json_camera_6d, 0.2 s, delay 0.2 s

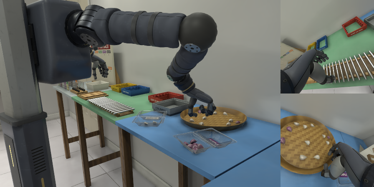R 253 99 898, 5 97 22, 100 -5 -1, 19, tips 17 23 107, 17 71 107, 7 43 74, -10 41 66, -21 39 59. L -235 -103 1292, 5 97 22, -65 20 -73, 60, tips 15 -10 124, 21 -84 125, 4 -84 125, -12 -85 122, -27 -87 109. Camera 352, -5 -97 -22
{"right": {"position": [0.253, 0.099, 0.898], "rotation": [0.001, -0.218, 0.976, 0.999, -0.050, -0.012], "gripper": 0.019, "thumb": [0.017, 0.023, 0.107], "index": [0.017, 0.071, 0.107], "middle": [0.007, 0.043, 0.074], "ring": [-0.010, 0.041, 0.066], "little": [-0.021, 0.039, 0.059]}, "left": {"position": [-0.235, -0.103, 1.292], "rotation": [0.755, 0.101, -0.648, -0.654, 0.198, -0.730], "gripper": 0.060, "thumb": [0.015, -0.010, 0.124], "index": [0.021, -0.084, 0.125], "middle": [0.004, -0.084, 0.125], "ring": [-0.012, -0.085, 0.122], "little": [-0.027, -0.087, 0.109]}}

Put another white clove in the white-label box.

{"right": {"position": [0.262, 0.119, 0.925], "rotation": [0.012, -0.220, 0.975, 0.998, -0.051, -0.024], "gripper": 0.019, "thumb": [0.017, 0.023, 0.107], "index": [0.017, 0.070, 0.108], "middle": [0.007, 0.043, 0.074], "ring": [-0.010, 0.040, 0.065], "little": [-0.021, 0.039, 0.059]}, "left": {"position": [-0.235, -0.103, 1.292], "rotation": [0.755, 0.101, -0.648, -0.654, 0.198, -0.730], "gripper": 0.060, "thumb": [0.015, -0.009, 0.124], "index": [0.021, -0.085, 0.125], "middle": [0.004, -0.084, 0.125], "ring": [-0.012, -0.085, 0.122], "little": [-0.027, -0.087, 0.109]}}
